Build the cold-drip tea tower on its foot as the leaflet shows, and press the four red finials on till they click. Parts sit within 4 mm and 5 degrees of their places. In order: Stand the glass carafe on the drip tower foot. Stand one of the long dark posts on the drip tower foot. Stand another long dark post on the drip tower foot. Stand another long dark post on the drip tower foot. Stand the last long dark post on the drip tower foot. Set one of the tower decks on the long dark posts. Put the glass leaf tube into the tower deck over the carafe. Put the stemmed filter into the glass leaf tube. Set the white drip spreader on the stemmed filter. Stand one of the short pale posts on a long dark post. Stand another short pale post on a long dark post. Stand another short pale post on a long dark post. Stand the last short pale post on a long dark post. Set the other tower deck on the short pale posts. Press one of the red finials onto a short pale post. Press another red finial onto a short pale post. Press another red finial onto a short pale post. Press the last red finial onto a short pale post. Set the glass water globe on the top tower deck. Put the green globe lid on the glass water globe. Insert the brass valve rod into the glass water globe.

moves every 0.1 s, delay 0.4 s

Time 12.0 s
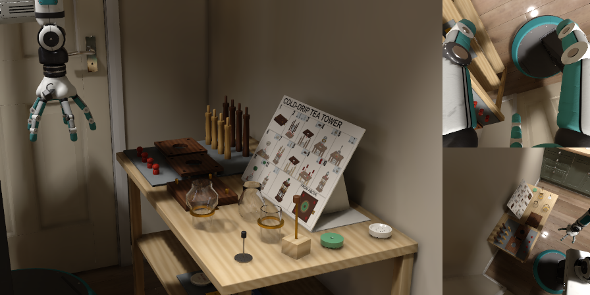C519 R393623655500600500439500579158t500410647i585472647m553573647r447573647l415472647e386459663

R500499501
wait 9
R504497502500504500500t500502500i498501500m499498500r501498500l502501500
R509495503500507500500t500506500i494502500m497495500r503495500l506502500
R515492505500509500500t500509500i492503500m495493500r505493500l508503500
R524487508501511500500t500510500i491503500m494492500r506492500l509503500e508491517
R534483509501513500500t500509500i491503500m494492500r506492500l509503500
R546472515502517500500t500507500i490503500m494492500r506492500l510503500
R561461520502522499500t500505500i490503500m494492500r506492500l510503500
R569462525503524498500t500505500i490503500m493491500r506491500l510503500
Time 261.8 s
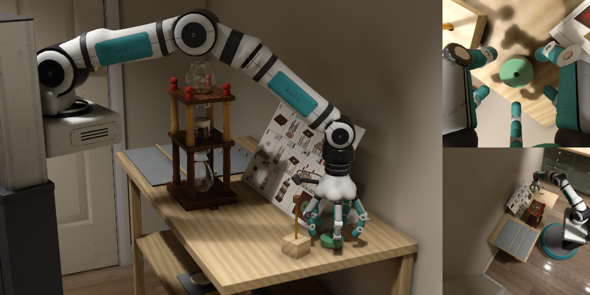C519 R573670596500600500596500527092t500446646i551484647m532543646r468544647l449483647e490550608

R498506501t500508500i492502500m495493500r505493500l508503500
R498510501t500510500i490503500m494491500r506491500l510503500
R498511500t500511500i489504500m493491500r507491500l511503500
R498509500t500511500i489504500m493491500r507490500l511503500
R499506500t500504499i495502499m497496499r503495499l506502499
Rt500514495i480506492m488483492r512483492l520507492
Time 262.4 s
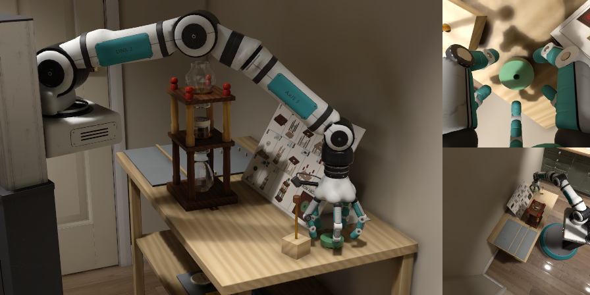C519 R573672596500600500596500527084t500451647i547485647m529540646r471540647l453485647e490551608

R499500500t500502500i498500500m499499500r501499500l502501500
Rt500501500i495502499m497497499r503497499l505502499
Rt500513495i479508491m487483492r513483492l522507491
Rt500525488i465512479m478470480r521470480l536512479
Rt500524487i465512478m479470479r521470479l536512477
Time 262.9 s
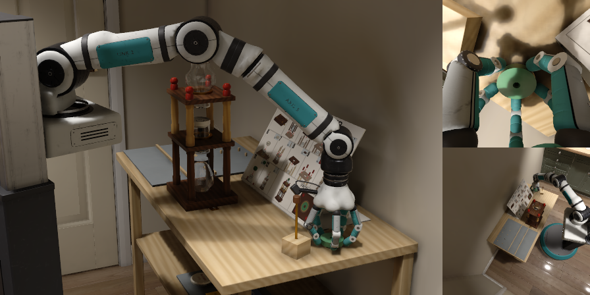C519 R573677596500600500596500527054t500465645i533489645m521528645r480528645l467489646e491555608

Rt500521489i468511481m481473482r519473482l533512480
Rt500519491i471511484m483475484r517476484l529511483
Rt500518492i473510485m484476485r516476485l528511484
Rt500517493i473510486m484477486l528510485
Rr516477486
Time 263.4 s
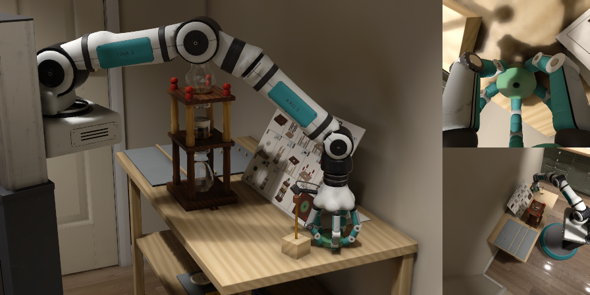C519 R573677596500600500596500527050t500467645i531489645m519527645r481526645l469489646e491555608

R499497501
Rt500517493i474510487m485478487r515478487l526510486
Rt500516493i475510487
Rm485478488r514479488l525510487
Rm486479488
R499497500
R499493500t500515494i476510488e500494500
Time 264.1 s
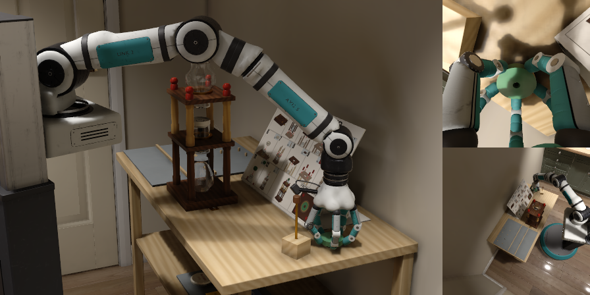C519 R573676596500600500596500527050t500467645i532489645m520527645r481527645l468489646e491554608

R499486500e500487500
R499480500e500482500
R498476500e499478500
R499470500i476511488r513479489l524510488e499474500
R499471500e499475500
R499476500e500479500
R499479500m487480489e500481500
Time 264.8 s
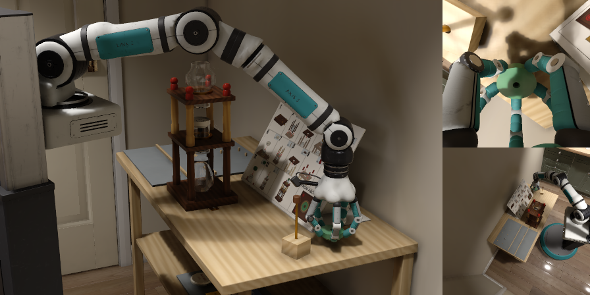C519 R573670596500600500596500527051t500467645i532489645m520527645r481527645l468489646e491549608

R499479500i477511489r513480489e500480500
R499477500t500514494e500479500
R499476500e500478500
R499477500e500478500
R498476501e500478500
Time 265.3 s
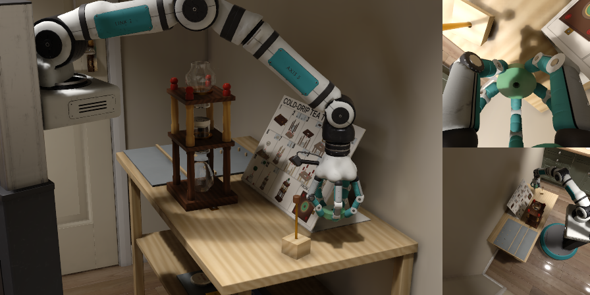C519 R573657596500600500596500527051t500467645i532489645m520527645r481526645l468489646e490536608

R499477501e500479500
R499479500e501481500
R498484500e501484500
R499489500e501490500
hold
